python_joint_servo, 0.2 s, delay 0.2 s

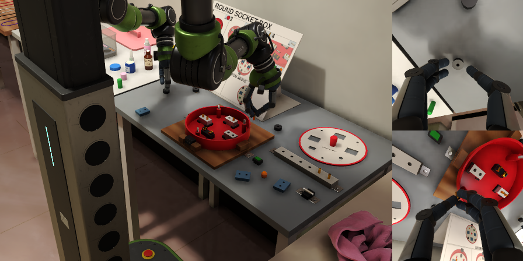R joints -26 -3 89 -30 -79 -100, 425 -91 106, -10 13 -99, -64 75 16, 0, tips 0 -8 145, 12 7 147, -12 4 145. L joints 24 3 70 21 -102 36, 393 324 39, 3 6 -100, -49 -87 -7, 33, tips 0 26 146, 12 -24 147, -12 -24 147. Torso joints 816. Base. Camera -493 -922 836, 53 65 -55, 77 -63 1
right.servo_j([-0.447, -0.051, 1.545, -0.525, -1.373, -1.749])
right.gripper.move(0.000)
right.move_thumb(0.000, -0.008, 0.145)
right.move_index(0.012, 0.007, 0.147)
right.move_middle(-0.012, 0.004, 0.145)
left.servo_j([0.419, 0.050, 1.217, 0.368, -1.782, 0.624])
left.gripper.move(0.033)
left.move_thumb(0.000, 0.026, 0.146)
left.move_index(0.012, -0.024, 0.147)
left.move_middle(-0.012, -0.024, 0.147)
torso.move(0.816)
base.move(0.000, 0.000, 0.000)

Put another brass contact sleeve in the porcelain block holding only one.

right.servo_j([-0.665, 0.081, 1.343, -0.544, -1.384, -1.598])
right.move_thumb(0.000, -0.004, 0.143)
right.move_index(0.012, 0.001, 0.144)
right.move_middle(-0.012, 0.003, 0.146)
left.move_thumb(0.000, 0.026, 0.145)
